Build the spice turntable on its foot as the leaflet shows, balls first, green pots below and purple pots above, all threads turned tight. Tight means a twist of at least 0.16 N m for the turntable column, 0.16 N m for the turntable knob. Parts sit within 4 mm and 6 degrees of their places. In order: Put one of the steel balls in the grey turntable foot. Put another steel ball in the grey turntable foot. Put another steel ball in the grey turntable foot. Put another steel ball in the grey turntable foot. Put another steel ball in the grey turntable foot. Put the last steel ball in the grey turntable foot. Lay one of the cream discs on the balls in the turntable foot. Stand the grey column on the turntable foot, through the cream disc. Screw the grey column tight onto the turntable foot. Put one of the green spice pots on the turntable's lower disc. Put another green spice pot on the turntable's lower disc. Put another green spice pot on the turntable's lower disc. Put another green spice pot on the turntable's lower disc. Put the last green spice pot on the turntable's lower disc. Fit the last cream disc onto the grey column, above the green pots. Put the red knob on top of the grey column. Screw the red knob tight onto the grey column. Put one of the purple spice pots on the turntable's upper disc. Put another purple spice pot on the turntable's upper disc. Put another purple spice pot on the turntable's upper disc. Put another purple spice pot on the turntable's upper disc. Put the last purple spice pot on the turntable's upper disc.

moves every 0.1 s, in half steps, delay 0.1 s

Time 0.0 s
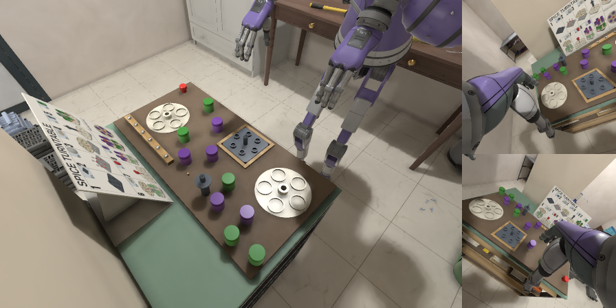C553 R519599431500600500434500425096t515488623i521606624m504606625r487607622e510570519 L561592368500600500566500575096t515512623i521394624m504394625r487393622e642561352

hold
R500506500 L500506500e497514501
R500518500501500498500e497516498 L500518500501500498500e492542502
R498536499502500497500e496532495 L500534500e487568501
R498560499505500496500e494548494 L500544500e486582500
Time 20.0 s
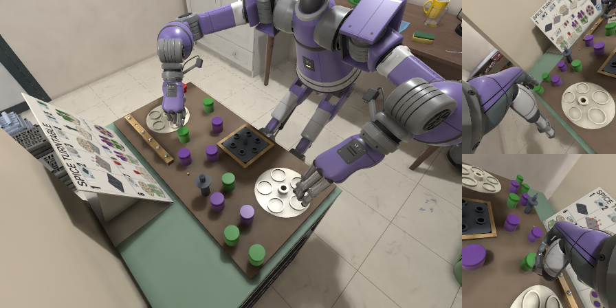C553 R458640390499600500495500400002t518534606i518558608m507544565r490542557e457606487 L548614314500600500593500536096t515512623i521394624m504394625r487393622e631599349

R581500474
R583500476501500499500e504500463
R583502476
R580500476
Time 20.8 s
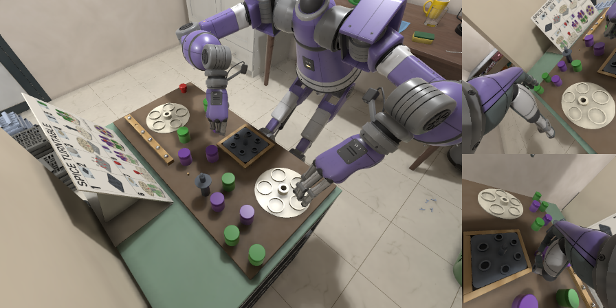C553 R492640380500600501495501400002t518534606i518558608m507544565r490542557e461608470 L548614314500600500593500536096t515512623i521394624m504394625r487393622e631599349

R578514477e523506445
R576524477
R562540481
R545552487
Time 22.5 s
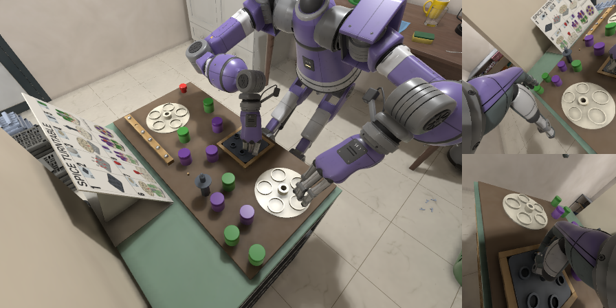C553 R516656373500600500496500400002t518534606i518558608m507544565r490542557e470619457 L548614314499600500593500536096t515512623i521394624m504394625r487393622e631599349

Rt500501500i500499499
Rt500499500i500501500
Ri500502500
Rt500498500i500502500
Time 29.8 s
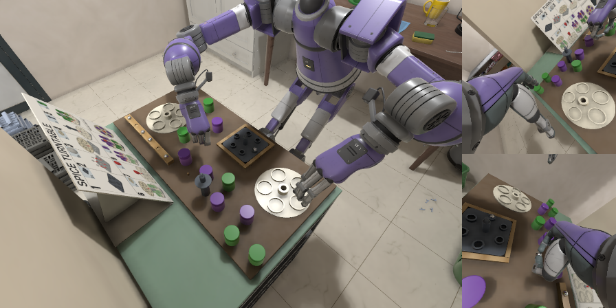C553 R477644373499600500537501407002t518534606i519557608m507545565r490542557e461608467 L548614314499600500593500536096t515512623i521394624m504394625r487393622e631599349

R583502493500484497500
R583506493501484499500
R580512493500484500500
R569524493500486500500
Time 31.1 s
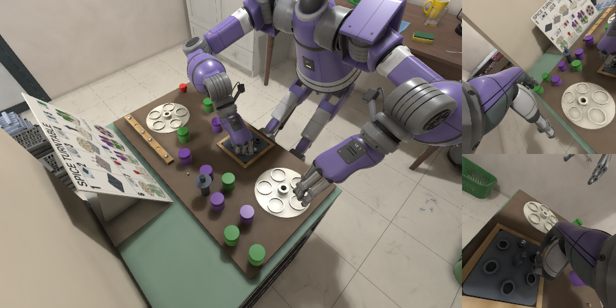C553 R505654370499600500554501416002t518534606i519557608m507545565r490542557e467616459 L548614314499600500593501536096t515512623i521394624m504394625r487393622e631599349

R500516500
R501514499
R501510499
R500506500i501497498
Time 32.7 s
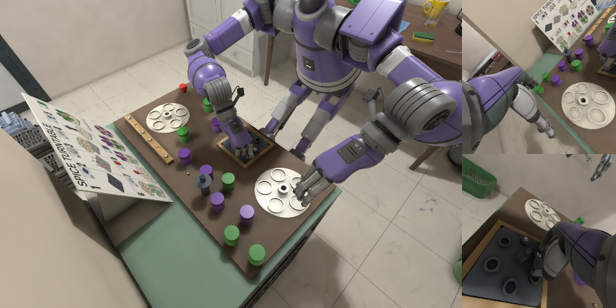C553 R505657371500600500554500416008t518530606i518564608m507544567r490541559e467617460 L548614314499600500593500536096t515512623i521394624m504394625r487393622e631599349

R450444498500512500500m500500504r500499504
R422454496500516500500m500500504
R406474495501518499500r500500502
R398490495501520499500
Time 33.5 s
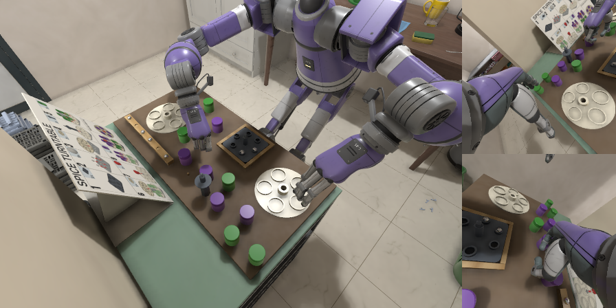C553 R473645369500600500532500405008t518530606i518564608m507544574r490540566e463609464 L548614314499600500593501536096t515512623i521394624m504394625r487393622e631599349

R396502494500520500500
R404506495499518501500
R416514496500516503500
R438524497500510503500
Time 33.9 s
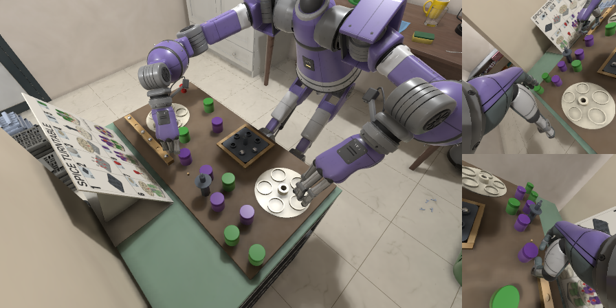C553 R451645368501600500519500402008t518530606i518564608m507544574r490540566e463606462 L548614314499600500593501536096t515512623i521394624m504394625r487393622e631599350

R460530496499506501500
R479526497500504500500
R492514500
hold
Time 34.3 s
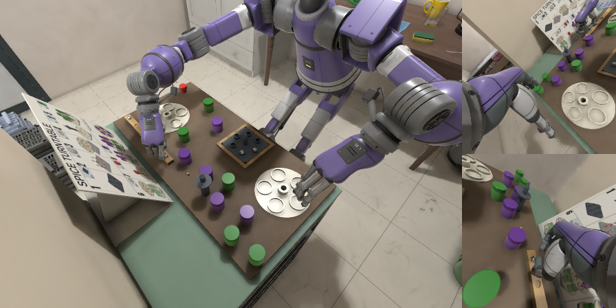C553 R442651367501600500513500401008t518530606i518564608m507544574r490540566e465607458 L548614314500600500593500536096t515512623i521394624m504394625r487393622e631599350

hold
hold
R501512499499500501500
R501524499499498501500
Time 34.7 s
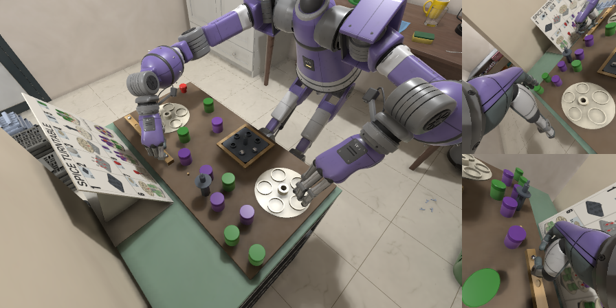C553 R441651367500600500513500401008t518530606i518564608m507544574r490540566e465607458 L548614314499600500593501536096t515512623i521394624m504394625r487393622e631599350

R500530500
R501528499
R501522499
R500512500
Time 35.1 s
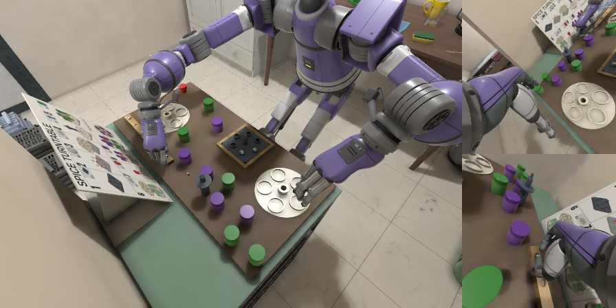C553 R442657367500600500514500401008t518530606i518564608m507544574r490540566e465610458 L548614314499600500593500536096t515512623i521394624m504394625r487393622e631599350

R499506501
hold
Rt500503500i500498500
R500504500t500505500i500496501
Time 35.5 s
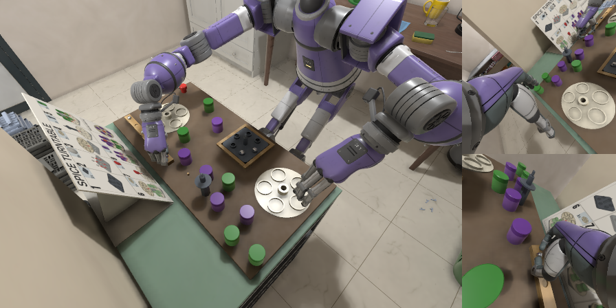C553 R442658367500600499514499401008t518530606i518564607m507544574r490540566e466610458 L548614314499600500593501536096t515512623i521394624m504394625r487393622e631599350

hold
Ri500496501
Rt500497500i501495500
Ri501495500
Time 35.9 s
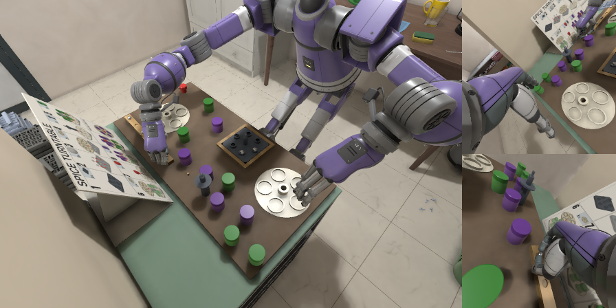C553 R442658367500600499514499401003t518534607i518559608m507544574r490540566e466610458 L548614314499600500593501536096t515512623i521394624m504394625r487393622e631599350

Ri500498500
Rt500503499
Rt501506498i500499499m500500497r500500497
hold
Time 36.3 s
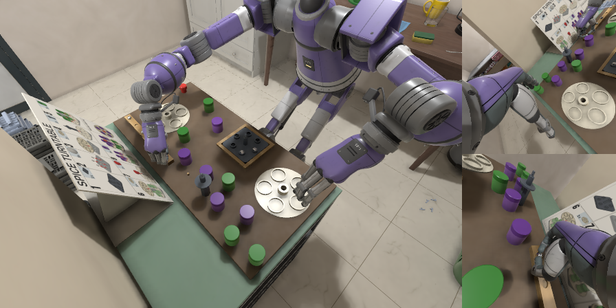C553 R442658367500600499514499401003t517532606i519557607m507544574r490540566e466610458 L548614314499600500593501536096t515512623i521394624m504394625r487393622e631599350

R499504501501502501500i500497499m500500497r500500497
Rt500504499m500500497r500500497
Rm500500497
Rm500500497r500500497
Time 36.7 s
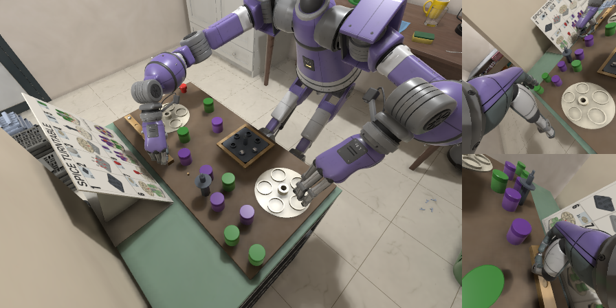C553 R442658367499600500513500401002t518533606i518557607m507544570r490540562e466610458 L548614314499600500593501536096t515512623i521394624m504394625r487393622e631599350

Rm500500497r500501497
R499502501
R501488501500498500500m500500497
R503468503500496500500m500501498r500501499
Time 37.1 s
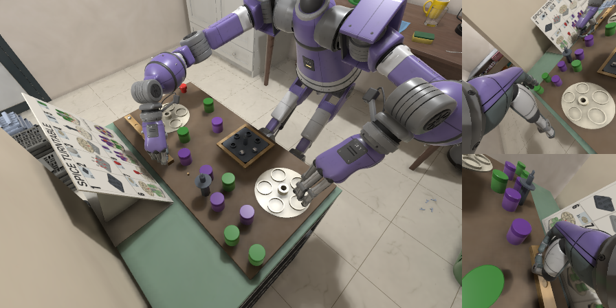C553 R442658367499600500513500401002t518534606i518557608m507544566r490541558e466610458 L548614314499600500593501536096t515512623i521394624m504394625r487393622e631599350

R513442504500492500500t500504498i501495498
R526430505500486500500
R546436510501482499500e486472515
R563450512501480499500
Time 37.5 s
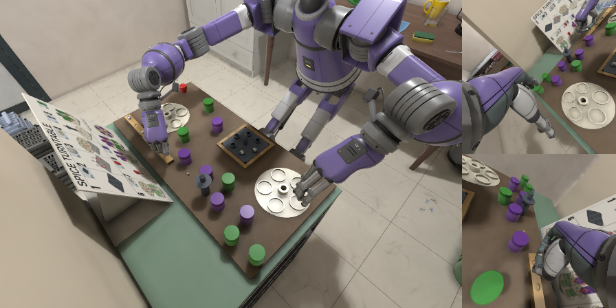C553 R445646368499600499521500402002t518534606i518557608m507545565r490542558e464607459 L548614314499600500593501536096t515512623i521394624m504394625r487393622e631599350

R576470516501480499500
R583484517501478499500
R584496518501476499500
R584500518501476499500
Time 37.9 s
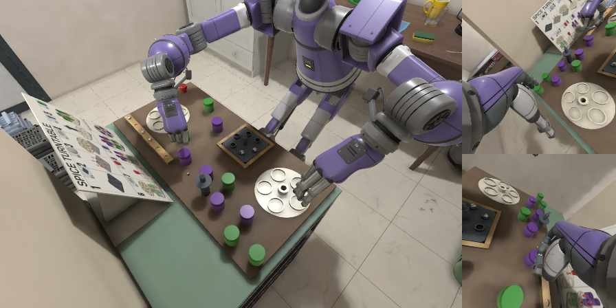C553 R462640371499600500535500406002t518534606i518557608m507545565r490542558e462605464 L548614314499600500593501536096t515512623i521394624m504394625r487393622e631599350

R584502518501476499500
R584500518501478499500e499506507
R584500518500478497500e500504503
R583500517499476499500e501506499
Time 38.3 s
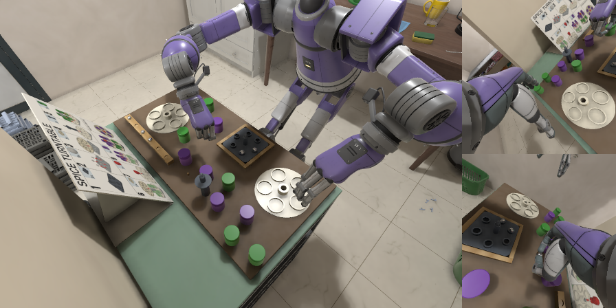C553 R480640375499600500551501414002t518534606i518557608m507545565r490542558e461607466 L548614314499600500593500536096t515512623i521394624m504394625r487393622e631599349

R586500517500476500500
R586500517501476499500
R583500517501478499500
R584504518501478499500
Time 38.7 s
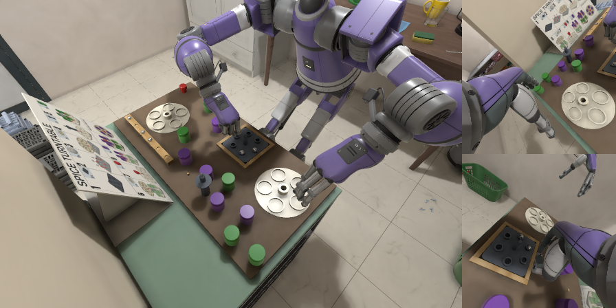C553 R498640379499600500565500424002t518534606i518557608m507545565r490542558e462609465 L548614314499600500593500536096t515512623i521394624m504394625r487393622e631599349

R580512517501480499500
R578524516501480499500
R564540513501482499500
R547552511499484499500
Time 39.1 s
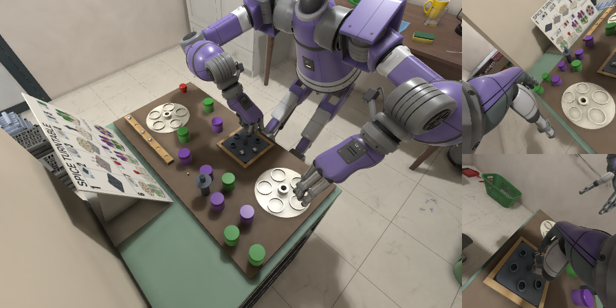C553 R514644382500600501575501434002t518534606i518557608m507545565r490542558e465612461 L548614314499600500593500536096t515512623i521394624m504394625r487393622e631599349

R527550506499490499500e508520500
R510542501e506514503
R503526500500498500500
R500510500
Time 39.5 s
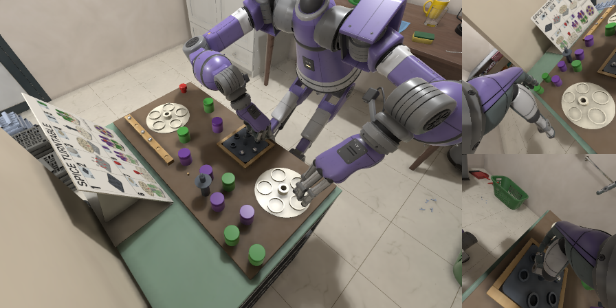C553 R519653383500600500579500439002t518534606i518557608m507545565r490542558e467617461 L548614314499600500593501536096t515512623i521394624m504394625r487393622e631599349

hold
hold
R500506500
R500512500
R500514500
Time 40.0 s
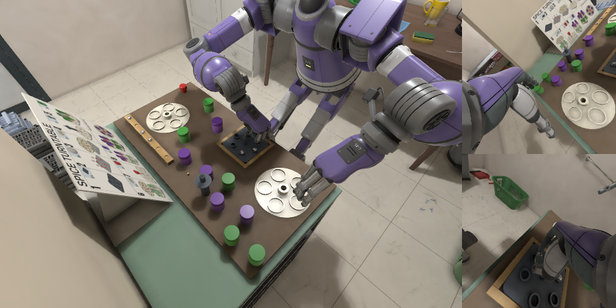C553 R519654383500600500580500440002t518534606i518557608m507545565r490542558e467618461 L548614314499600500593500536096t515512623i521394624m504394625r487393622e631599350

R500512500
R500510500
R500506500t500503499i500496498
Rt500501500i500499499
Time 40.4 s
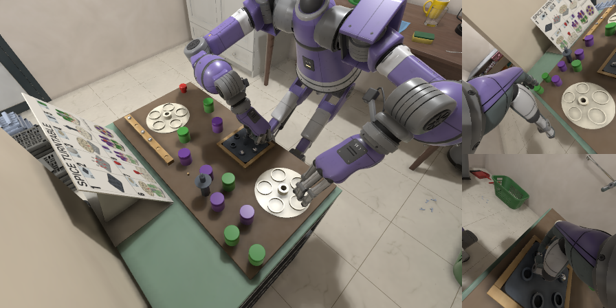C553 R519657383500600500580500440002t518534606i518557608m507545565r490542558e467619461 L548614314499600500593500536096t515512623i521394624m504394625r487393622e631599350

R500502500500502500500t500499500i500501500
Rt500498500i500502500
Ri500502500
Rt500497500i500503501
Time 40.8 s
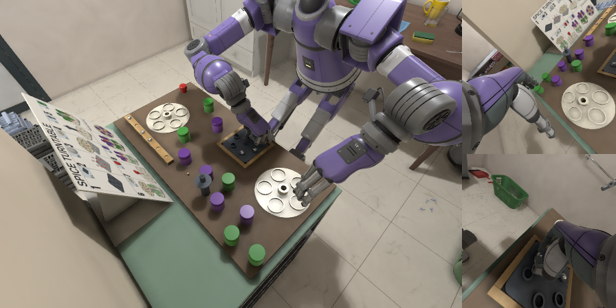C553 R519657383500600500579500439004t518532607i518558608m507545565r490542558e467619462 L548614314499600500593501536096t515512623i521394624m504394625r487393622e631599350

Rt500497500i499505501
Rt500499500
R500500500i499505501
hold
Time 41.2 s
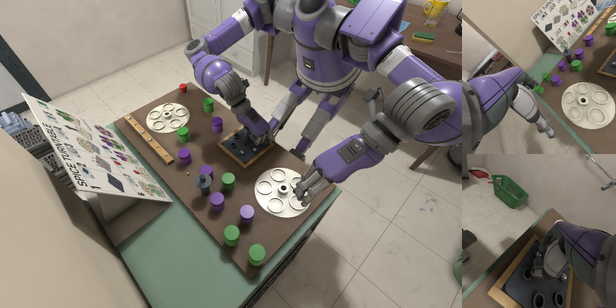C553 R519657383500600500579500439009t518529607i518561608m507545565r490542558e467619462 L548614314499600500593500536096t515512623i521394624m504394625r487393622e631599350

Ri500502500m500499502r500499502
R500496500i500500499m500499505r500499505
R497476500500502500500i500499499m499500506r500499506
R492454500500504500500m499500506r500499505
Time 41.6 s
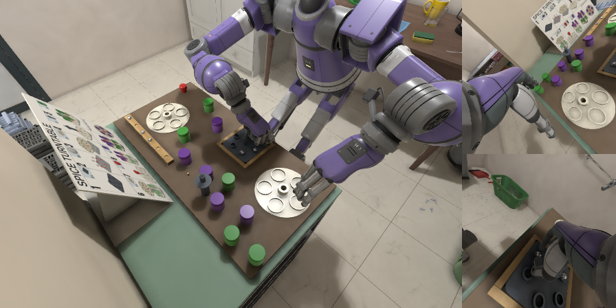C553 R519657383500600500579500439009t518530607i518565609m507544567r490541560e467619462 L548614314499600500593500536096t515512623i521394624m504394625r487393622e631599350

R472436501500510500500m500500505r500499504
R446430502500518500500
R421446503500522500500m500500502
R402468502500526500500
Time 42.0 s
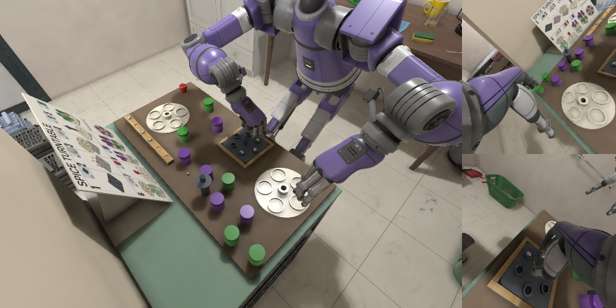C553 R514645384500600500574500433008t518530607i518564608m507544573r490540565e464613463 L548614314499600500593501536096t515512623i521394624m504394625r487393622e631599350

R394488502500526500500
R390496504500528500500e482484543
R393500504500528500500
R388500503500530500500
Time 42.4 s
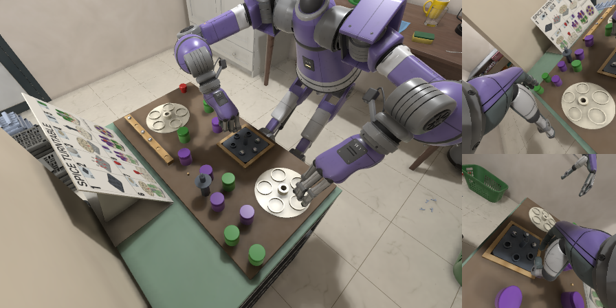C553 R492641384500600500560500420008t518530607i518564608m506544574r490540566e460610472 L548614314499600500593501536096t515512623i521394624m504394625r487393622e631599349

R391500503500528500500
R390502504501530501500
R390500504500530503500
R393500504499528501500
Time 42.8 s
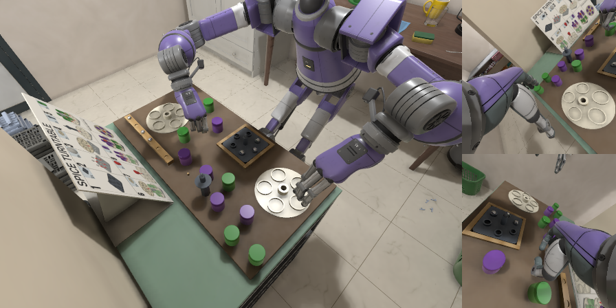C553 R469641385501600500542500409008t518530607i518564608m506544574r490540566e459608477 L548614314499600500593501536096t515512623i521394624m504394625r487393622e631599349

R390500504499528501500
R390502504499528501500
R394504502501526501500e500482489
R397510502501524501500
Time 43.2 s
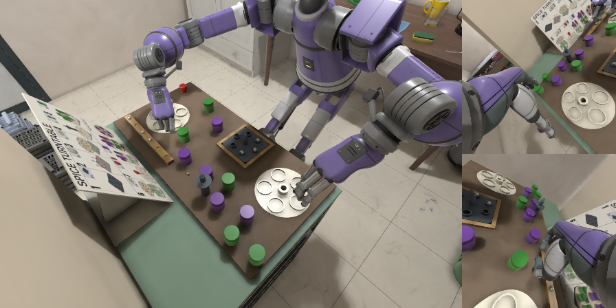C553 R445641386501600499522499402008t518530607i518564608m506544574r490540566e458606478 L548614314499600500593501536096t515512623i521394624m504394625r487393622e631599349

R411522502500520503500
R431536501499516501500
R456542500499512501500
R480540498
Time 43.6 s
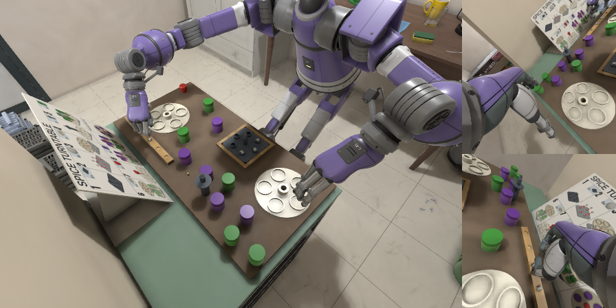C553 R426645387501600500507500400008t518530607i518564608m506544574r490540566e459605473 L548614314500600500593500536096t515512623i521394624m504394625r487393622e631599349

R494526500
hold
hold
hold
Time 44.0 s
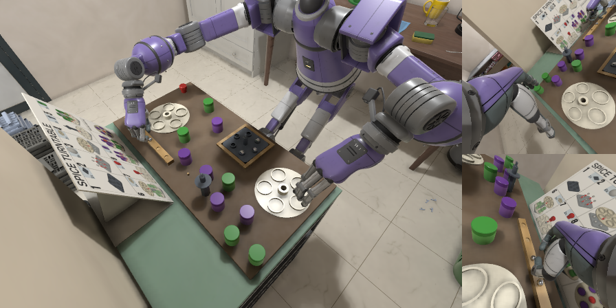C553 R424651386500600499505499400008t518530607i518564608m506544574r490540566e460607472 L548614314499600500593500536096t515512623i521394624m504394625r487393622e631599349

R500512497501500501500
R500524497
R501530499
R500528500
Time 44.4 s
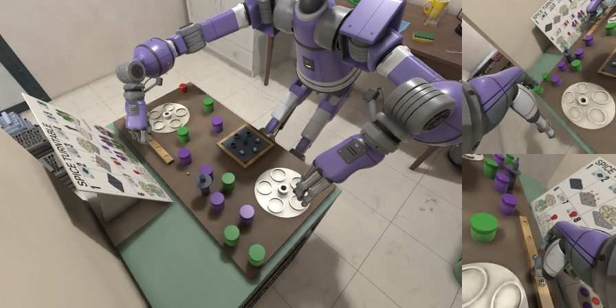C553 R424654386499600500505500400008t518530607i518564608m506544574r490540566e460608472 L548614314499600500593500536096t515512623i521394624m504394625r487393622e631599349

R500522500
R500514500
hold
R499504501501500499500
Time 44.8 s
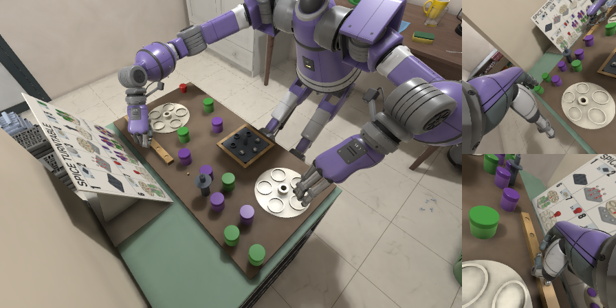C553 R424658386499600500505500400008t518530607i518564607m506544574r490540566e461610471 L548614314499600500593501536096t515512623i521394624m504394625r487393622e631599349

Rt500503500i500498500
Rt500505500i501495501
hold
Rt500501500i501495501
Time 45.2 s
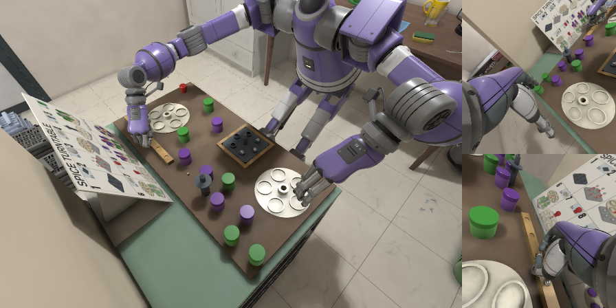C553 R424658386500600500505500400004t518533607i518561608m506544574r490540566e461610471 L548614314499600500593501536096t515512623i521394624m504394625r487393622e631599349

Rt500497500i500495500
Ri500495500
Rt500501499i500499499
Rt500505497i500499498m500500497r500500497
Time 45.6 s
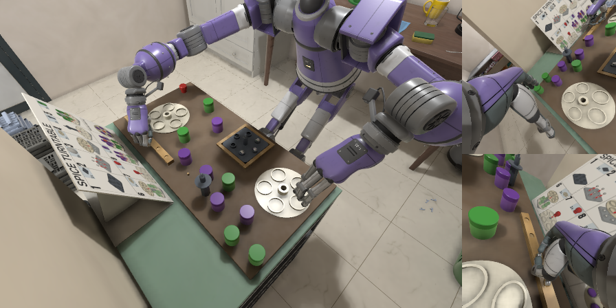C553 R424658386500600500505500400004t518531607i519556608m506544574r490540566e461610471 L548614314499600500593501536096t515512623i521394624m504394625r487393622e631599349

hold
Rt500505498i500497499m500500497r500500497
R500502500500502500500t500503499m500500497r500500497
Rm500500497r500500497
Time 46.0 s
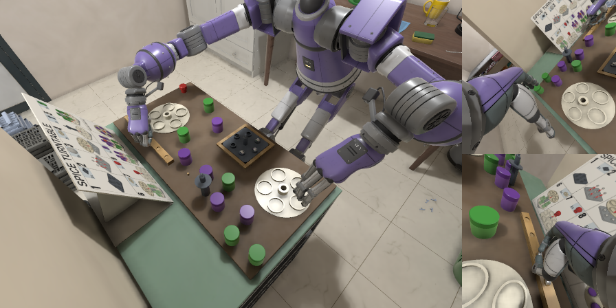C553 R424658386500600500505500400002t518534606i518558607m506544571r490540563e461610471 L548614314499600500593501536096t515512623i521394624m504394625r487393622e631599349

Rm500500497
Rm500500497r500501498
hold
R500502500m500500497r500501498
R501486501
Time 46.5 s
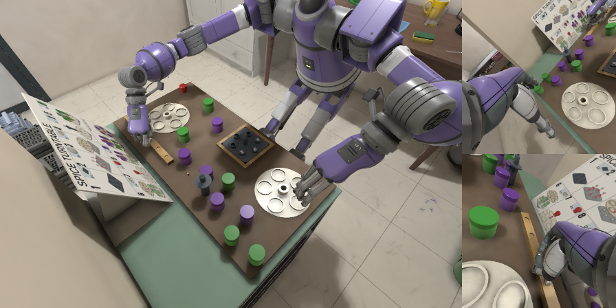C553 R424658386500600500504500400002t518534606i518557607m506544567r490541559e461610471 L548614314499600500593501536096t515512623i521394624m504394625r487393622e631599349

R506468500
R520448496m500501499r500501499
R537440496500502500500e490476523
R558448496e488480530
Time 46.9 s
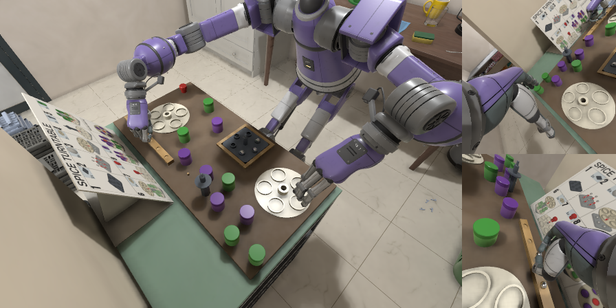C553 R427650386500600500504500400002t518534606i518558608m506544564r490542558e460608473 L548614314499600500593500536096t515512623i521394624m504394625r487393622e631599349

R571466495500502500500
R580484493501502499500
R585492491501502499500
R582498491500502500500
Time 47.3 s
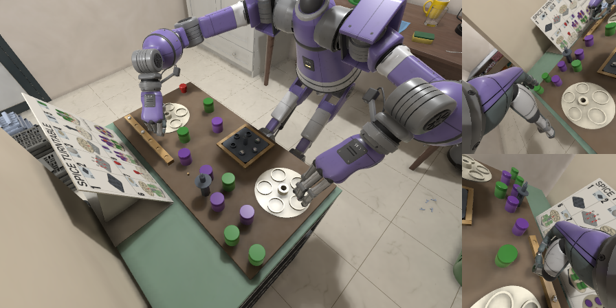C553 R442644385500600501502501400002t518534606i518558608m506545564r490542557e458606479 L548614314499600500593500536096t515512623i521394624m504394625r487393622e631599349

R585500491500502500500
R583500493501502499500
R586500493501502499500
R583500490499502499500
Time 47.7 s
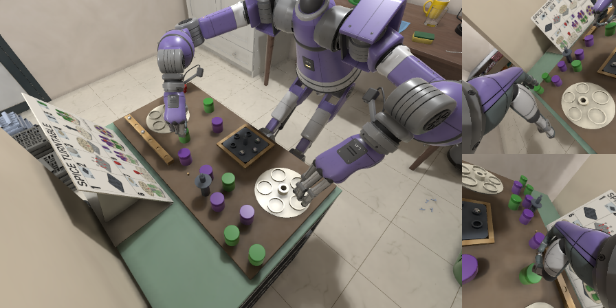C553 R460643383499600501500501400002t518534606i518558608m506545564r490542557e458607480 L548614314499600500593500536096t515512623i521394624m504394625r487393622e631599349

R585500491499502499500e502502486
R583500493501502499500
R582500491501502499500
R582506491500502500500
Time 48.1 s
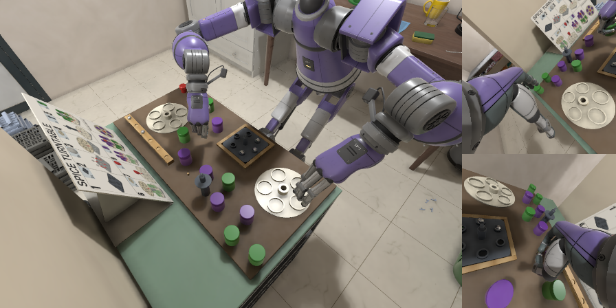C553 R478643381500600501498501400002t518534606i518558608m506545564r490542557e459608477 L548614314500600500593500536096t515512623i521394624m504394625r487393622e631599349

R583512493500502500500
R573524492500502500500
R558536494500502500500
R537540496
